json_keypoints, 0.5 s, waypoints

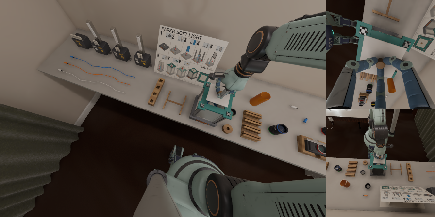R 361 73 253, 1 1 -100, 98 -21 1, 15, tips 0 -16 146, 13 8 146, -14 8 146. Base. Camera 24 230 702, 34 13 -93, 37 -93 0
{"arm": {"points": [360.4, 72.0, 372.5, 344.0, 76.4, 252.4, 378.6, 68.9, 252.6], "thumb": [0.0, -16.4, 146.0], "index": [13.0, 7.5, 146.4], "middle": [-13.6, 7.7, 145.9]}, "base": [0.0, 0.0, 0.000]}

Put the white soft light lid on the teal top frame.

{"arm": {"points": [361.4, 61.1, 356.5, 352.0, 63.0, 236.4, 372.4, 58.4, 236.6], "thumb": [0.0, -8.8, 143.1], "index": [2.3, 0.7, 140.4], "middle": [-4.7, 1.7, 141.0]}}
